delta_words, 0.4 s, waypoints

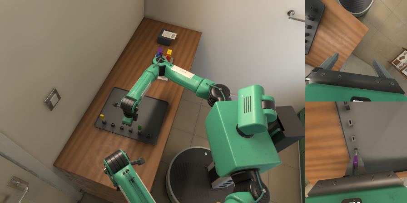R -68 1111 565, 0 100 0, 30 0 95, 11. L -84 960 224, 0 100 0, 11 0 -99, 110. Base. Camera 2052, 5 84 55, 100 -6 0

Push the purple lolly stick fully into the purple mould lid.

R right 2 up 95 away 8 ccw 1 close 11 L right 0 B500500500
